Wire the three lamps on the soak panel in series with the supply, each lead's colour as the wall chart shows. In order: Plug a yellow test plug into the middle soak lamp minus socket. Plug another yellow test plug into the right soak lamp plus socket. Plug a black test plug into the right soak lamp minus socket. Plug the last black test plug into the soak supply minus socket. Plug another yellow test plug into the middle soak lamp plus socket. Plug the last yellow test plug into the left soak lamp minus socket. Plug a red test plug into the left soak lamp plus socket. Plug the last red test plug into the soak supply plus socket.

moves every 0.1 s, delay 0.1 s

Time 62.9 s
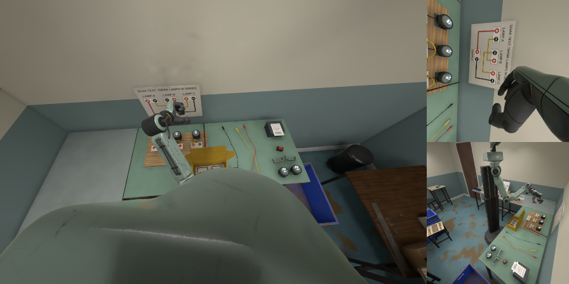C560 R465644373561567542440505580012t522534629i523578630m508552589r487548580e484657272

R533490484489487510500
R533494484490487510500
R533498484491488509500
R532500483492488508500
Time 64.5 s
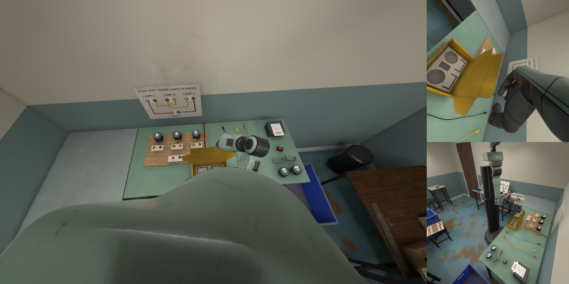C560 R523672339523585548403513523012t522534629i523578630m508552589r487548580e503663246

R527542481495495495500
R525544482493496495500
R523544483491498495500
R521545484489499495500
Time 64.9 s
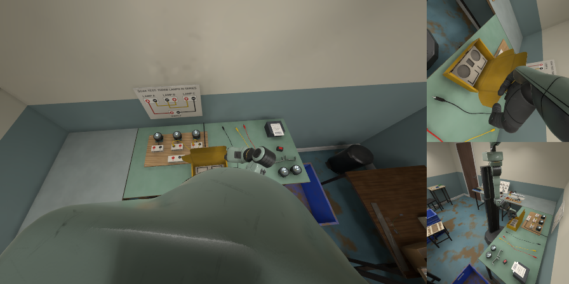C560 R534691331525587542403521515012t522534629i523578630m508552589r487548580e501663243

R519546485488499495500
R517546486487498496500
R516546488485498497500
R514544491484497500500
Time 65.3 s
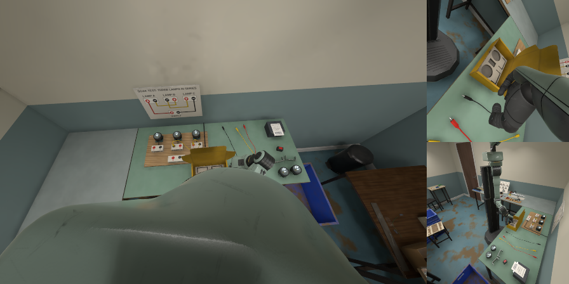C560 R542712324529592525404528507012t522534629i523578630m508552589r487548580e503663245

R511542494483497502500
R508536498483497504500
R505529501484496506500
R503523503485496507500
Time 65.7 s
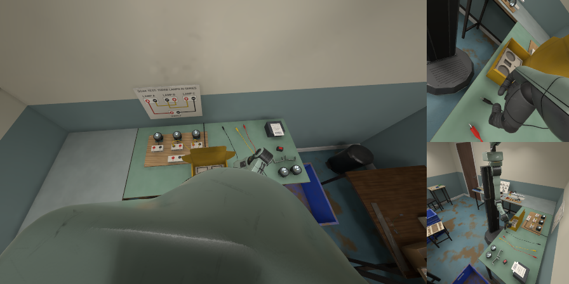C560 R546729322522598503403522495012t522534629i523578630m508552589r487548580e512661258

R501518504486496507500
R500514506487496506500
R500511507488496506500
R499508508490496506500
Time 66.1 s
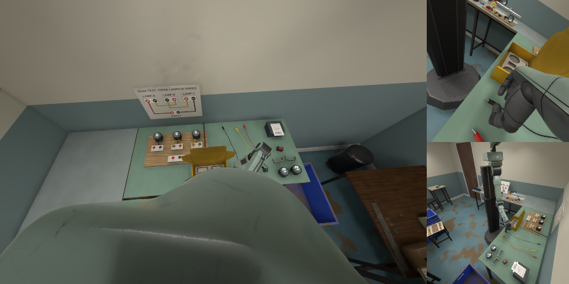C560 R545736323513598483402510485012t522534629i523578630m508552589r487548580e522656273

R498506508491496506500
R498505508491496505500
R499502505494497504500
R499500502
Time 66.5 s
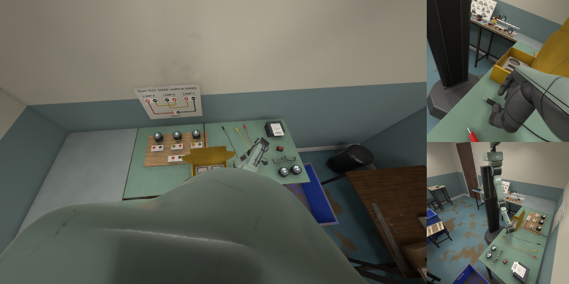C560 R544738325506596471402500479012t522534629i523578630m508552589r487548580e529649287

hold
hold
R500501499500501500500
R499504499500505500500
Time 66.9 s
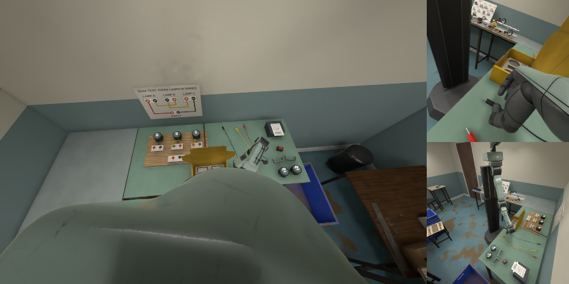C560 R544738326506596471402500479012t522534629i523578630m508552589r487548580e529649288

R499507498500510500500
R499509496500513500500
R498510495500514500500
R499513496501511500500
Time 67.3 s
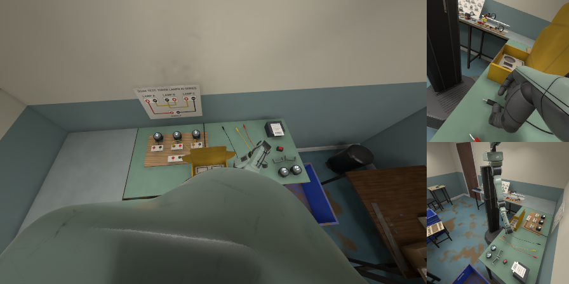C560 R543742324500595470400500497012t522534629i523578630m508552589r487548580e530650284

R500515499501506500500
R500514500
R500511501
R500506500
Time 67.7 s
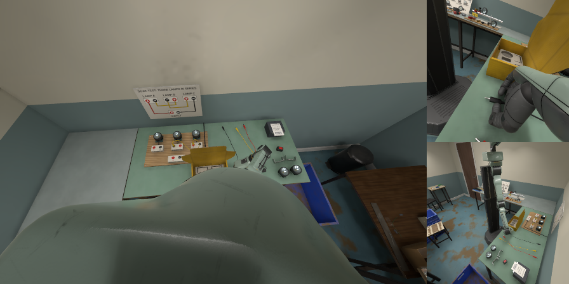C560 R543748323499595470400499503012t522534628i523578630m508552589r487548580e533648286

R500502500
hold
hold
Rt499503501i500497501
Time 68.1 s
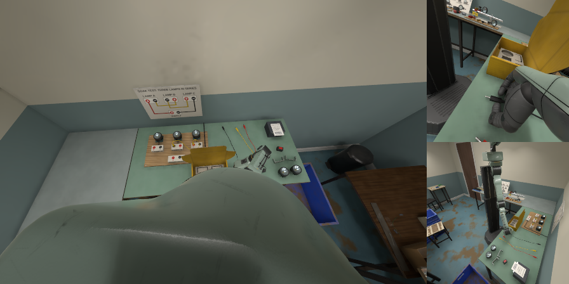C560 R543748324499596471400500503011t523535628i523578630m508552589r487548580e533648287

Rt500504501i501496501
Ri501495500
Ri501495500
Rt499502500i500495500
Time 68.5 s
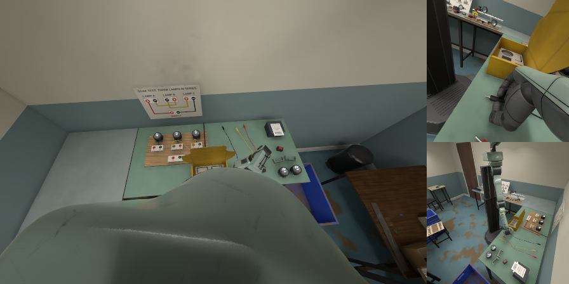C560 R544748324499596471400500503005t523538628i524572631m508552589r487548580e533648287

Ri500495500
Rt499502500i500495500
Rt500503501i501495500
Rt500499501i500499500
Rt500502499i500498498m500500499r500500499
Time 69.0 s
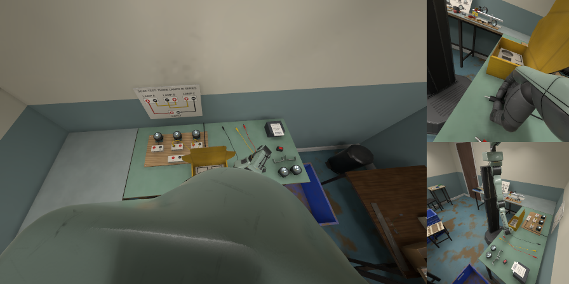C560 R543748324499596471400500503001t523540628i525567631m508552589r487548580e533648287

R499501499m500500498r500500497
R499499499t500504499i501496498m500500497
R499496500m500500497r500500498
R500493500
R500491500t500504499m500500498r500501498
